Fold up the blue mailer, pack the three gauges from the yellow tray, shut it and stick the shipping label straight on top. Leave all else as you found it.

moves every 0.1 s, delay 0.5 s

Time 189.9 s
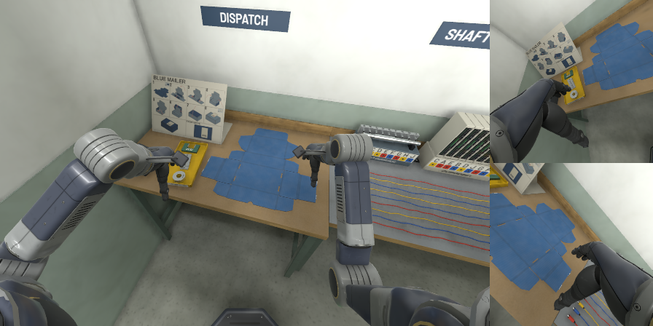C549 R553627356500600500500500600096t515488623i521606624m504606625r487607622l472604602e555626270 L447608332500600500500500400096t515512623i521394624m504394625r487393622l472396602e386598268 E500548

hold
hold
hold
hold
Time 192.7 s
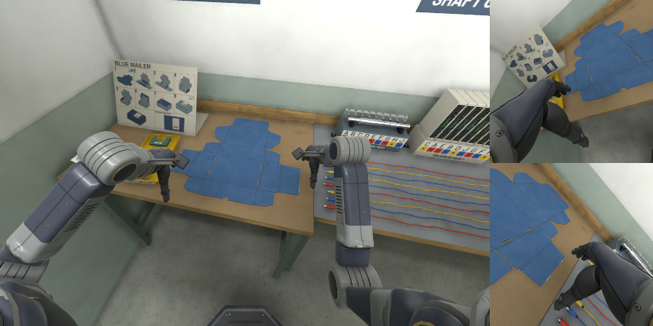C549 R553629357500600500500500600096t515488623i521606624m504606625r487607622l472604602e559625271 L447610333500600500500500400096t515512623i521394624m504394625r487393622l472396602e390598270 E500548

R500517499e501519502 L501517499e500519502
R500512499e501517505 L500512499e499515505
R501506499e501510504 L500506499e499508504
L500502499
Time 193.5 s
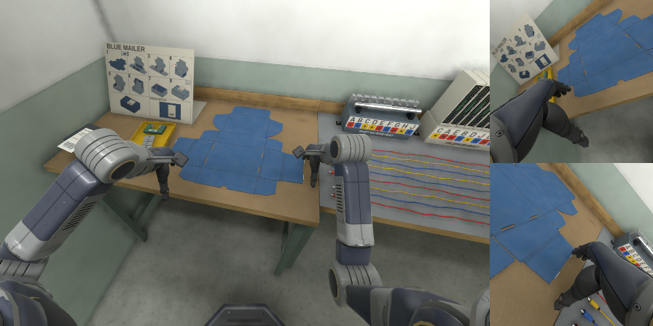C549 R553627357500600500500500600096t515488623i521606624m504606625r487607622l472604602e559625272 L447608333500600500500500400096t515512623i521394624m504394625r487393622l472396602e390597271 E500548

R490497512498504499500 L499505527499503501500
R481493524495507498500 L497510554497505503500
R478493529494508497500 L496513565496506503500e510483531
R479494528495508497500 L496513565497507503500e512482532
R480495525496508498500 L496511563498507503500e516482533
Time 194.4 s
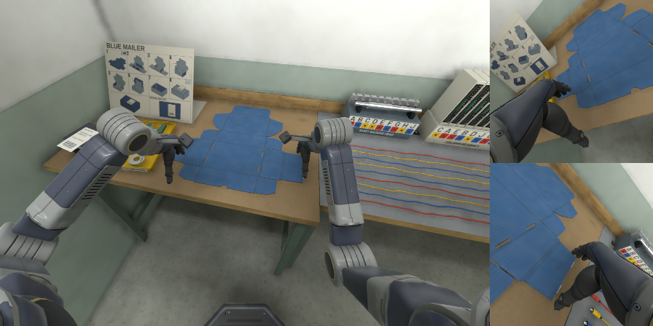C549 R547625365503600494509506599096t515488623i521606624m504606625r487607622l472604602e557620283 L446612351497600495494495400096t515512623i521394624m504394625r487393622l472396602e393594280 E500548

R496510503 L499518545499504502500
R498511500 L499519528500503502500
R500511499 L500520512
R500510499500500500500 L500520502
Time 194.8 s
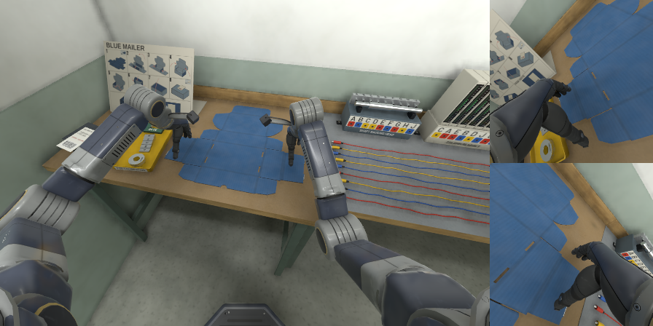C549 R539624375505599486519513597096t515488623i521606624m504606625r487607622l472604602e553611293 L444617379492599490484489402096t515512623i521394624m504394625r487393622l472396602e402585295 E500548

R500509498 L501518499
R499506498 L501511498
hold
R500503499 L500502499
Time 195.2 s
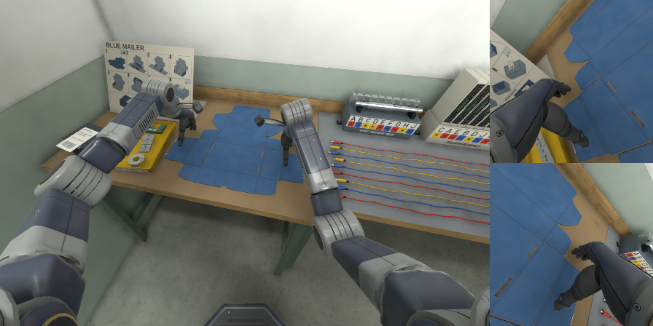C549 R537628377506599485522514597096t515488623i521606624m504606625r487607622l472604602e551610294 L443625398488599487478485404096t515512623i521394624m504394625r487393622l472396602e416579306 E500548

hold
hold
R500504499 L500504498
R501506499m501500501 L500505498
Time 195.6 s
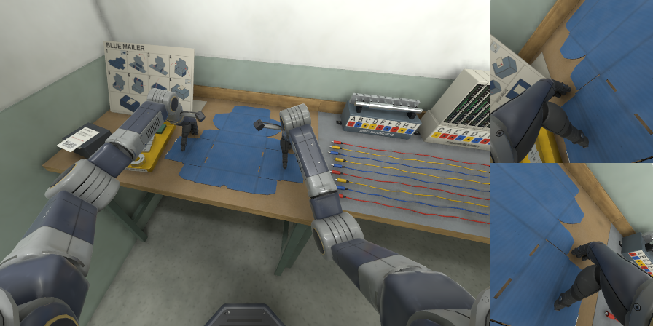C549 R537632377506599485522513597096t515488623i521606624m504607625r487607622l472604602e551612293 L443632399488599489478487403096t515512623i521394624m504394625r487393622l472396602e418582306 E500548

L500505498
Lm501499501
R500506499
Rm501501501
R500506498 Lm501498501
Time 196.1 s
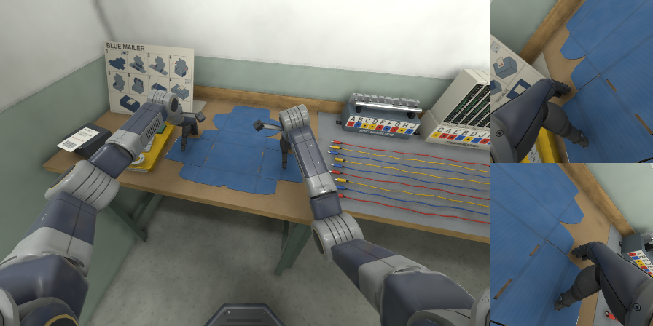C549 R537632378506599486522512597096t515488623i521606624m503606625r487607622l472604602e551612293 L443632399488599490478488403096t515512623i521394624m504394625r487393622l472396602e417582306 E500548

R496504493 L503503492
R492501488m502502500 L505501485
R493501482 L506500479
R497501476498500501500m502496501 L504500475
R500501469 L503500469m501505500e483508486
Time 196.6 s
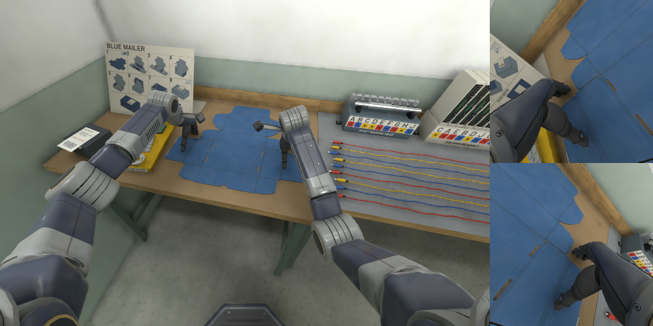C549 R537632378506599487522511597096t515488623i521606624m504605625r487607622l472604602e551612293 L443632400488599491478488403096t515512623i521394624m504395625r487393622l472396602e417583306 E500548

R502501464m500494501 L503500464e481509483
R503501463m500494501 L503501463m501504500e483512482
R503501463m500494501 L503501464m500503500e485512482
R503501463 L503500464
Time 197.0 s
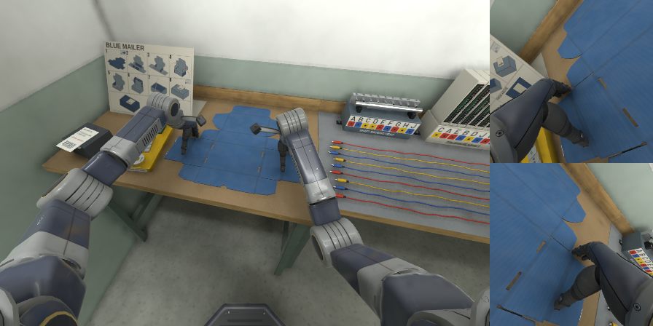C549 R534632372506599486522512597096t515488623i521606624m505611624r487607622l472604602e551614290 L445632393488599490478488403096t515512623i521394624m504389625r487393622l472396602e414585302 E500548

R504501463m499496501 L503500463i501502501
R504501463 L503500463
R503501463 L503500464m500499500
R503502465 L503500466m500498500
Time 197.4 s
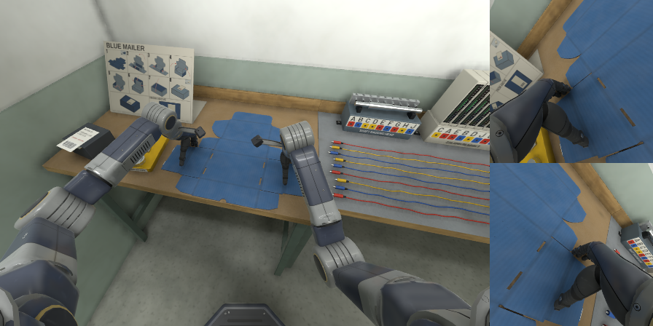C549 R535632358506599486522512597096t515488623i521606624m505607625r487607622l472604602e552621282 L446632379488599490478488403096t515512623i521393624m505394625r487393622l472396602e405590295 E500548

R503502468m499498500 L502501469i500502501e492507484
R503501474m499498500 L502501475
R502500481m500498500 L502499483
R502491490i500499501 L501490492
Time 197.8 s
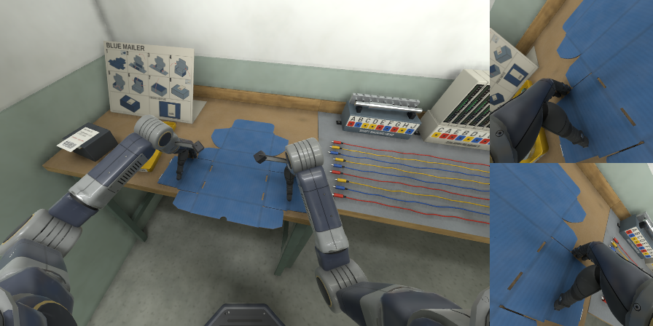C549 R536631343505599486522512597096t515488623i521606624m504605626r487607622l472604602e552626272 L447632363488599490478487403096t515512623i521393624m504396625r487393622l472396602e399596286 E500548

R502481497m500500501 L500481499
R502480500m500502500 L500480502i500499500
R501486500 L501485500
R501486502501500500500m500502499e487496509 L500488500
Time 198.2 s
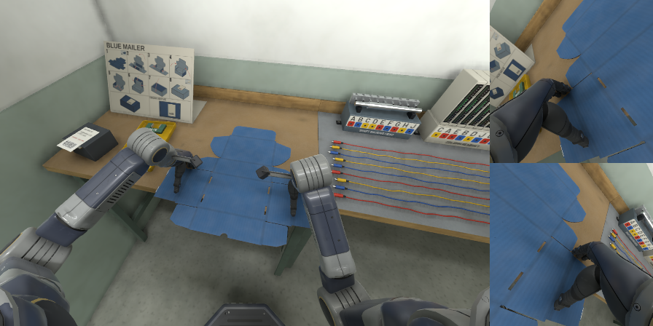C549 R537631332505599486522513597096t515488623i521607624m504605625r487607622l472604602e553630263 L448632352488599489478487403096t515512623i521394624m504393625r487393622l472396602e396600278 E500548

R501485503i500502499e469496505 L500489500
R500490499e459497499 L500489500
R500497496499500500500e471498496 L500493500
R501500497e489499498
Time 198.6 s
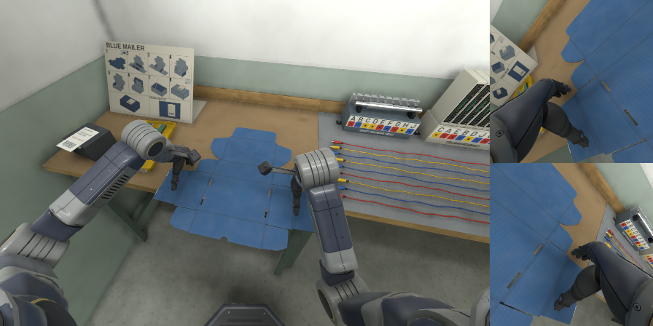C549 R537625330505599485522514597096t515488623i521604625m504605626r487607622l472604602e553628266 L448625351488599489478486403096t515512623i521395624m504393625r487393622l472396602e395598279 E500548

L501499499
hold
hold
hold
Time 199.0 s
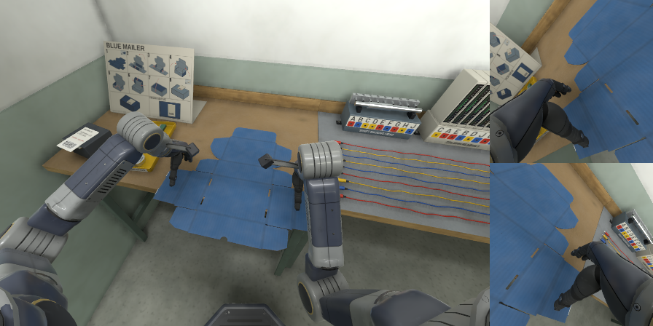C549 R537620331505599485522513597096t515488623i521602625m504607625r487607622l472604602e542627268 L447620351488599489478486403096t515512623i521396625m504393625r487393622l472396602e395595281 E500548

hold
R501500498 L501499498
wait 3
B498497500
B491488501
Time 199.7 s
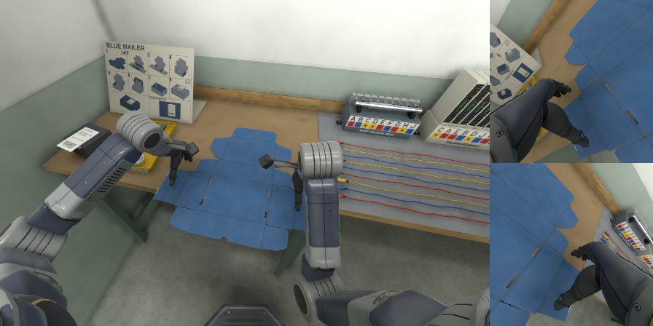C549 R538620331505599485522514597096t515488623i521602625m504607625r487607622l472604602e539627268 L447620351488599488478486403096t515512623i521396625m504393625r487393622l472396602e395595281 E500548

B482476503
B476470504
B478472503
R502499499500500500500 B486483502
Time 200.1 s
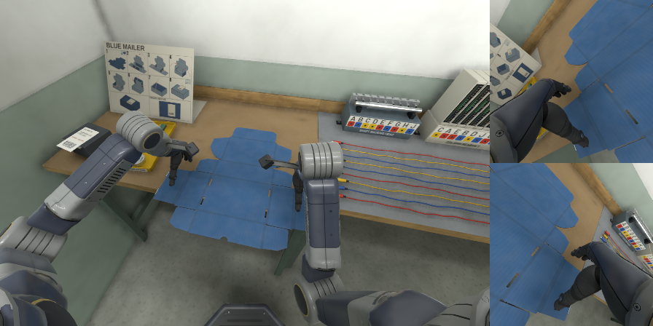C549 R538620330505599485522514597096t515488623i521602625m504607625r487607622l472604602e539627267 L447620351488599488478486403096t515512623i521396625m504393625r487393622l472396602e395595281 E500548

hold
R493501505 L493505505499500499500
L494503503
hold
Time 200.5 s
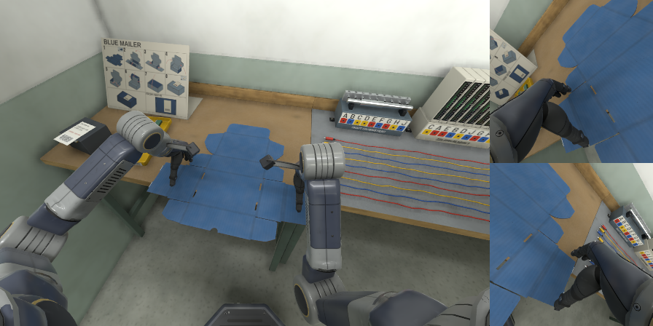C549 R538620330505599485522514597096t515488623i521602625m504607625r487607622l472604602e537627268 L448620350488599489478486403096t515512623i521396625m504393625r487393622l472396602e393595283 E500548

hold
hold
hold
hold
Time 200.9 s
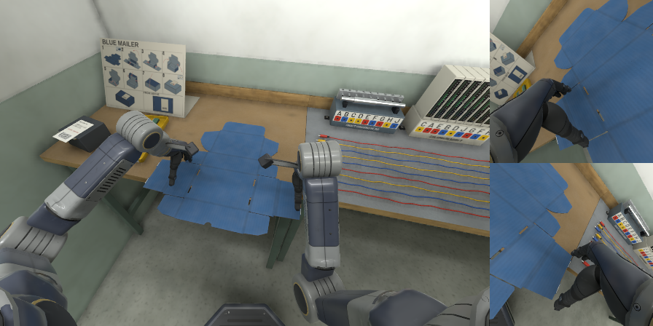C549 R538620331506599485522514597096t515488623i521602626m504607625r487607622l472604602e539627267 L447621351488599488478486403096t515512623i521396625m504393625r487393622l472396602e396595281 E500548

hold
hold
Rt505503501i500506498
Rt534524502i502517493m500508499r500503499
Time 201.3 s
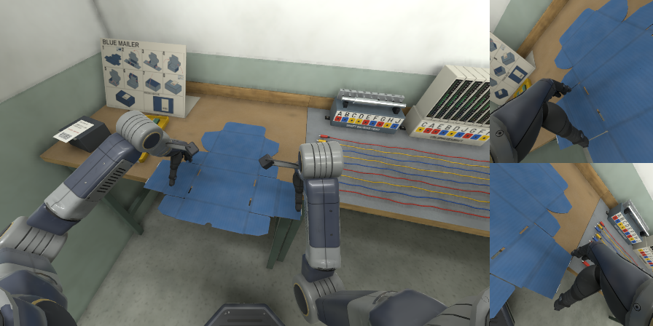C549 R538620331505599485522514597096t515488623i521602626m504607625r487607622l472604602e538627268 L447620351488599488478486403096t515512623i521396625m504393625r487393622l472396602e395595282 E500548

Rt556554489i503526487m500525494r499512496l498504497
Rt551579469i505529480m500535487r497524488l494507495
Rt513586454i504525478m501532481r496527484l491513489
Rt485562463i503515485m501515489r497518487l491515486
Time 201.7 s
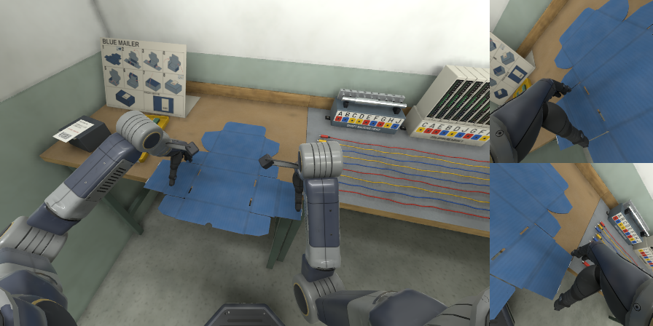C549 R538620330505599485522514597096t515488623i521602625m504607625r487607622l472604602e539627267 L447620351488599488478486403096t515512623i521396625m504393625r487393622l472396602e395595281 E500548

Rm500510490r498510492l494511489
Rt489510495r499508492
Rt493504499i500504496l498504496
Rl499505494 Lt505497501i500496499
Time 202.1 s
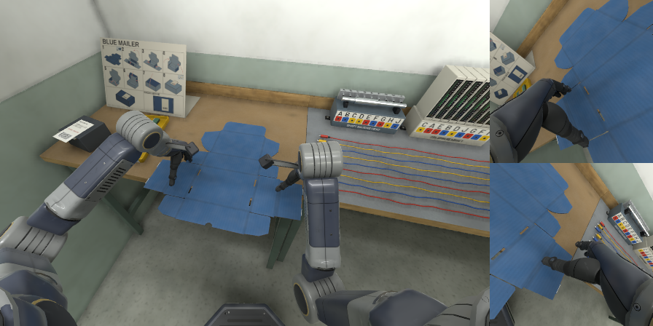C549 R538620330505599485522514597064t580555603i525631610m504638616r485626613l468607600e539627268 L447620351488599488478486403096t515512623i521396625m504393625r487393622l472396602e395595281 E500548

Rt496502499i500503496l499504495 Lt533476502i501486494m500492499r500497499
Ri501503496 Lt556446489i503477487m500479495r499488496l498496497
Lt551421469i504472480m500465485r497476488l494493495
Lt514414454i504476480m500469484r496473484l491487489
